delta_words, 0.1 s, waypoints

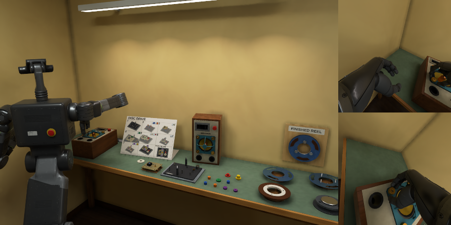R -680 678 1921, 1 100 0, -37 0 93, 27, tips 15 26 124, 24 68 126, 7 68 125, -10 41 61, -22 40 55. L -887 614 1845, 64 71 30, 42 0 -91, 29, tips 15 -25 124, 24 -68 125, 6 -69 126, -10 -40 66, -21 -39 60. Base. Camera 836, -1 26 96, 100 2 0

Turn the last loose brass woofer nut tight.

R up 1 ccw 14 tipleft 1 open 1t500500500i500500500m500500500r500500502l501500502 L right 0 tipaway 0 open 1t500501500m500500500r500500499l500500500 B500500500
